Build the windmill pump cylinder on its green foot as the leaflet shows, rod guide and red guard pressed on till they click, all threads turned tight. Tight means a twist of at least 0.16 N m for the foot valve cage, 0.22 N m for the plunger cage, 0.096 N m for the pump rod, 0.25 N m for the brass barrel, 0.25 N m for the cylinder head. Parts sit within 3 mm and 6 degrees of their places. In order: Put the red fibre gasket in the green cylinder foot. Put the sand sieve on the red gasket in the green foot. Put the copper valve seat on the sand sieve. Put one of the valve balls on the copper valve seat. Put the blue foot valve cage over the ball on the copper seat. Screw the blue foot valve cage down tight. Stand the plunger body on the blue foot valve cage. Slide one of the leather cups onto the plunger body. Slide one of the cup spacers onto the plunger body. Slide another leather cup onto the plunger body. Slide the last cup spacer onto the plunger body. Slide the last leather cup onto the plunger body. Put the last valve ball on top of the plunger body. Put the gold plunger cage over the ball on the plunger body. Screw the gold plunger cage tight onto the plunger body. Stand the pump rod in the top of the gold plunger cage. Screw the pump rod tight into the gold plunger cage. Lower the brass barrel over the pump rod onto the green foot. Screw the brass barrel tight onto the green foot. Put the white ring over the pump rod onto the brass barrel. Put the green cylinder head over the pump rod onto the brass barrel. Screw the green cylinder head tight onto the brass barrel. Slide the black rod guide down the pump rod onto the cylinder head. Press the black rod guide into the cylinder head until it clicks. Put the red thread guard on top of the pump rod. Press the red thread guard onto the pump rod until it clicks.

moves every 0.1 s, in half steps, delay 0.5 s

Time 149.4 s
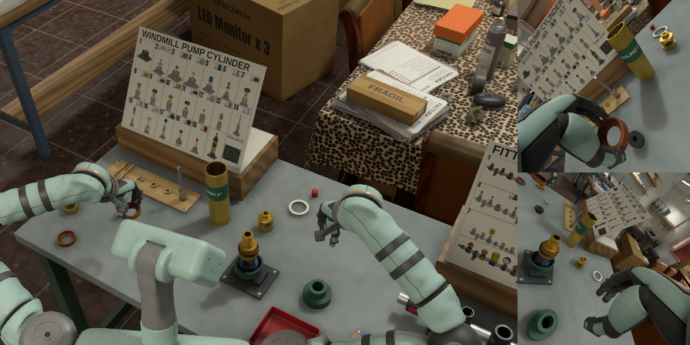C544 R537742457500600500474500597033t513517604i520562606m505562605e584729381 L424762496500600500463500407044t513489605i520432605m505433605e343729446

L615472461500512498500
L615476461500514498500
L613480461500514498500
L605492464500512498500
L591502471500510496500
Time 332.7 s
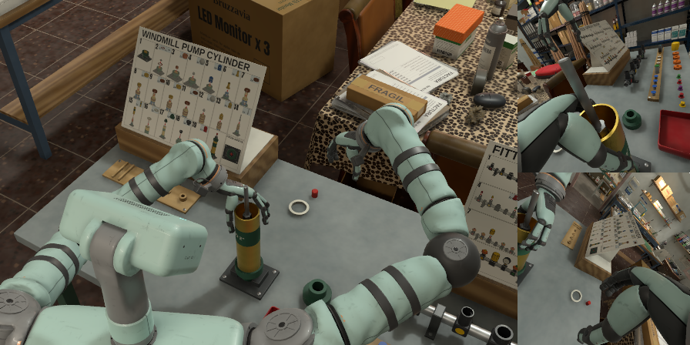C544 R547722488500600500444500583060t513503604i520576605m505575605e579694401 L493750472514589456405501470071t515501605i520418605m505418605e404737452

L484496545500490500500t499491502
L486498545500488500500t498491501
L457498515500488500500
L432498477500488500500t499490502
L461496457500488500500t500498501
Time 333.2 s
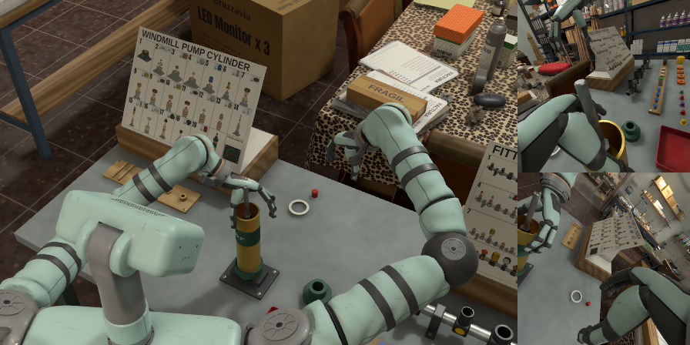C544 R546721488501600500444500583060t513503604i520576605m505575605e579694401 L497745473521583448407500463078t514509603i520419605m505418605e408735452

L506496452500490500500t500503500
L524496446500490500500i501503501
L526496446500490500500i502507502
L541496485500492500500i502508502m501505500e536504497
L550496530500490500500i501506502m501505500
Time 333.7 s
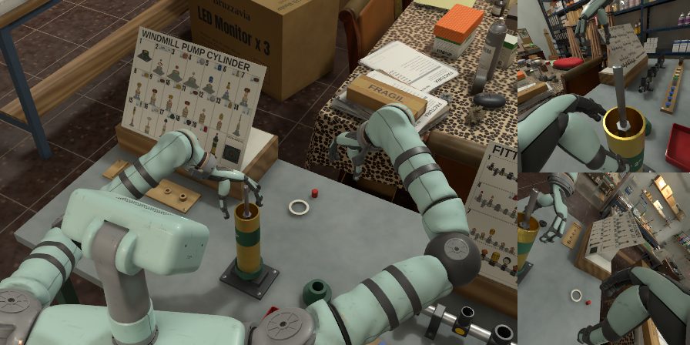C544 R547722489500600500444500583060t513503604i520576605m505575605e579694401 L488745478526582450412500453068t512499605i520419605m505418605e398737453

L517498541500488500500i500501500m501501500
L477500536500488498500t500499500i499498500
L468500544502488498500t497493501m500499500
L470498544500490500500t497493501
L454498504500490500500t497492501
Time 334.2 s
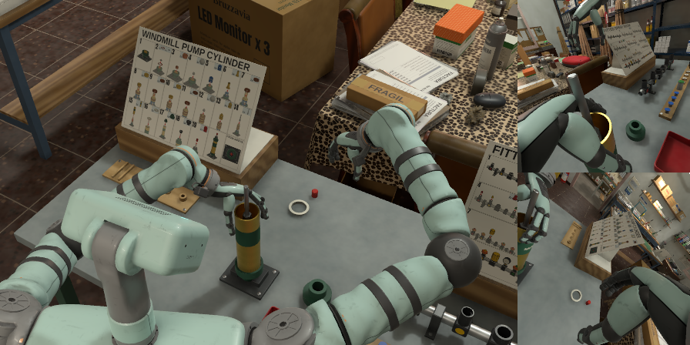C544 R548722488500600500444500583060t513503604i520576605m505575605e579694401 L493745468531583453417500445072t512502605i520418605m505417605e399739452

L441498459502488500500t498493501
L474496448502488500500t500499501
L520496455500490500500t501502500
L538496455498490500500
L538496455498490500500i502507501
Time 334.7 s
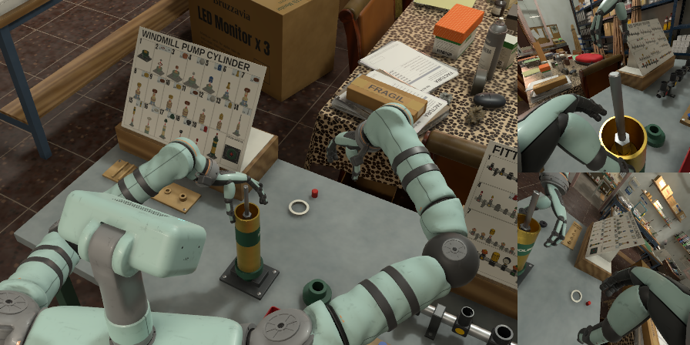C544 R547722489500600500444500583060t513503604i520576605m505575605e579694402 L493745480537582456424500435075t514506604i520419606m506419605e399738452

L543496495500492500500i501509502m501505501
L541496541502490500500i501508501m500505500
L504498544502488500500i500501500m500501500e520498500
L466498529500488498500i500498500
L455500535500488498500t496494501
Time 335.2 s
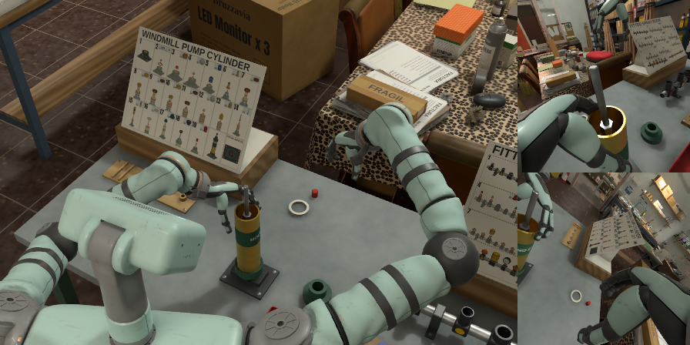C544 R547722489500600500444500583060t513503604i520576605m505575605e579694401 L491745471542582462432500426076t512502605i519412604m505415605e392741451

L459500535500490500500t496494501
L456498493500490500500t497493501
L454496446500488500500t498494501
L488496445502488500500t500499500
L529496464500490500500t501501500
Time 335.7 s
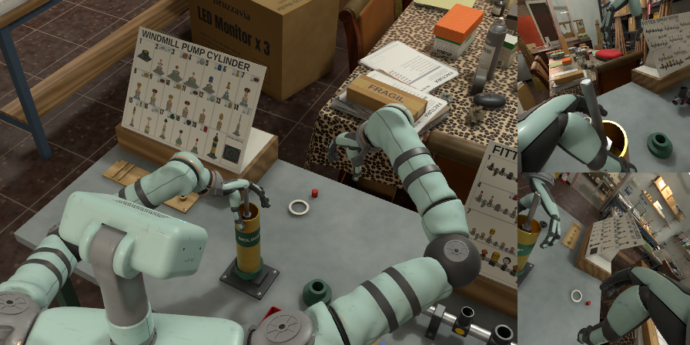C544 R547722488500600500444500583060t513503604i520576605m505575605e579694401 L495745476545582466440500420075t515507604i520420605m506420605e397740451

L547498466498490502500t501502500
L545498465500492502500i501506501
L514498495500496500500i501508502
L482496531i500507501m500505501
L478496530i500504500
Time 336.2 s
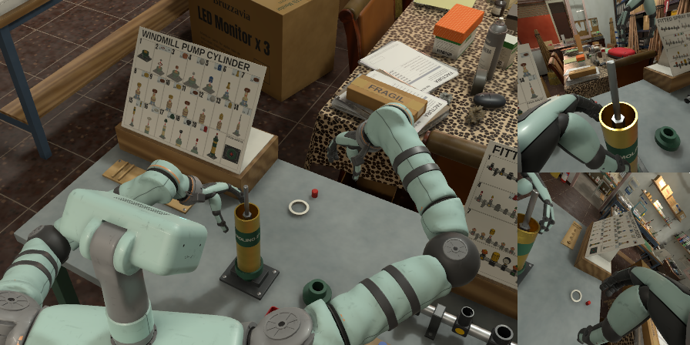C544 R547722489500600500444500583060t513503604i520576605m505575605e579694401 L487745473549582472450501413071t511500605i520416605m506419605e388742450

L489498513i499501500m500501500
Li500498500m500499500
Li500497500
hold
hold
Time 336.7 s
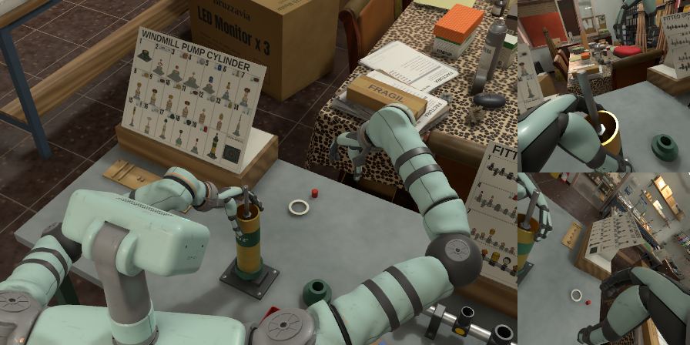C544 R548722488500600500444500583060t513503604i520576605m505575605e579694401 L493745472550583475455500410071t512503605i521420606m506419605e393741451

L525496508
L545496518
L513496513
L471498512t502493502
L456500525t499491502
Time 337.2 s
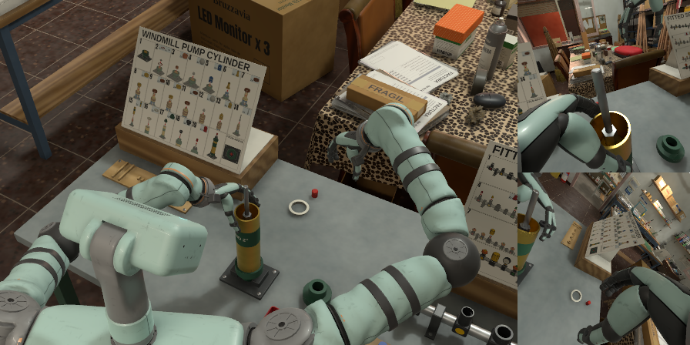C544 R547722489500600500444500583060t513503604i520576605m505575605e579694401 L492745474550583475455500410071t512503605i520419606m506419606e393741451

L458498529t499491502e474508496
L455498488t498490502
L458498447t498491501
L494496447t499499500
L533496466t500503500
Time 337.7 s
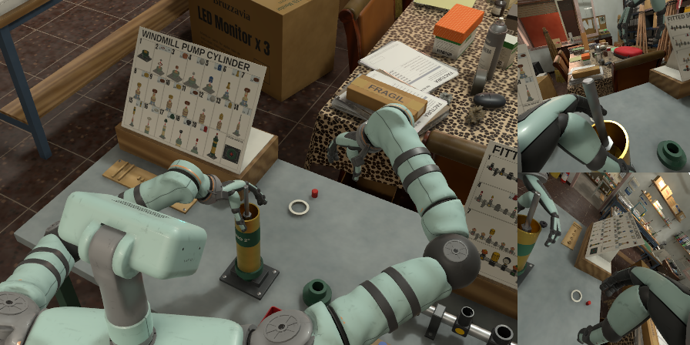C544 R547722488500600500444500583060t513503604i520576605m505575605e579694401 L495745476550583475456500410076t514508603i520419606m506419606e395740452

L551498468t500504500
L549498470i501507502
L540498507t501501499i500508502m500505500
L526496550i500506501m500504500
L494496546i500501500m500501500
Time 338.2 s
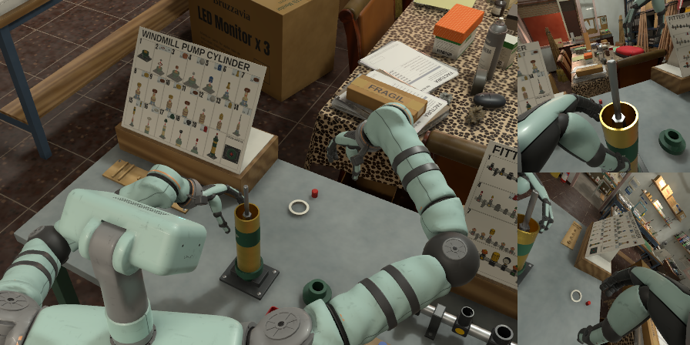C544 R547722489500600500444500583060t513503604i520576605m505575605e579694401 L486745473551583475456500410069t512498605i519416605m506419606e388742450

L462498523i500499500
L452498528t496495501
L455500531t495495501i500498500
L457500489t495494501
L460498445t497494501
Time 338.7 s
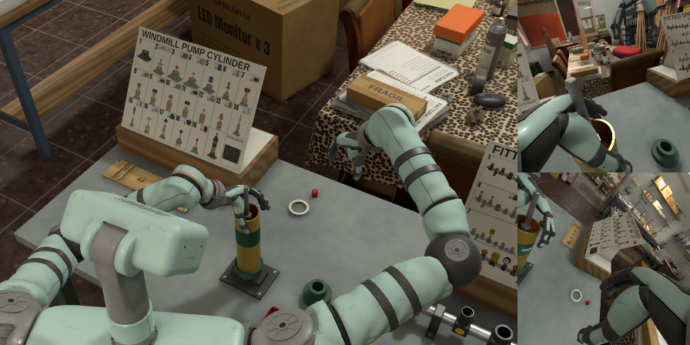C544 R547722488500600500444500583060t513503604i520576605m505575605e579694401 L498745474550583474455499411071t513503605i520421606m505419605e398740452

L494496447t500499501
L533494468t501501500
L549496470t502501500i501504500e548504502
L549498468i501506501
L542498507i501508501
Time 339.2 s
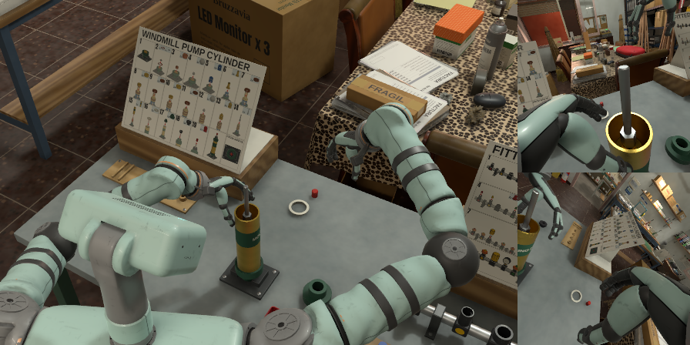C544 R547722489500600500444500583060t513503604i520576605m505575605e579694401 L488746478551582475456500410072t512503604i520419606m505419605e389741451

L528496550i500506501m500504500
L493496544i500501500m500501500
L460498523i500499500
L452500528t496495501i500498500
L457500531t495494501
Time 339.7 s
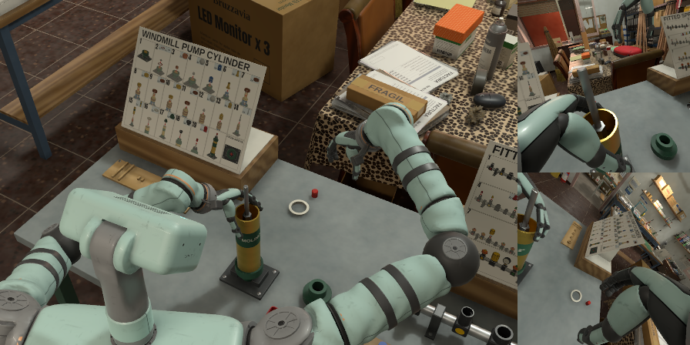C544 R547722489500600500444500583060t513503604i520576605m505575605e579694401 L495746469550583475456499410074t512502605i520416605m505416605e395742451

L457498489t496493501
L460498443t498493501
L496496446t500499500
L533496468t501501500
L549498470
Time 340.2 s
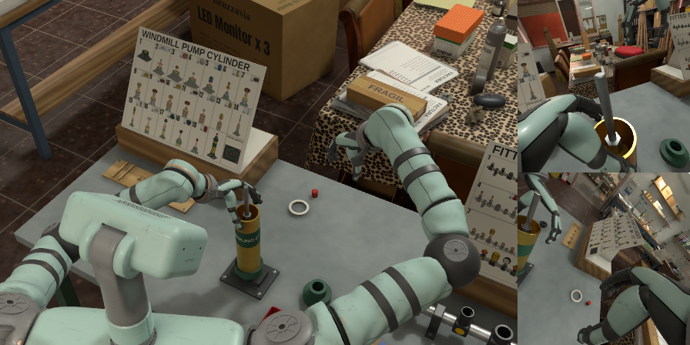C544 R547722488500600500444500583060t513503604i520576605m505575605e579694402 L492746478550583475455500410075t515507604i520420605m505419605e394741451

L549496468t501502500i501506501
L542496505i501508502
L528496550i500506501m500504500
L492498546i500501500m500501500
L460498523i500498500
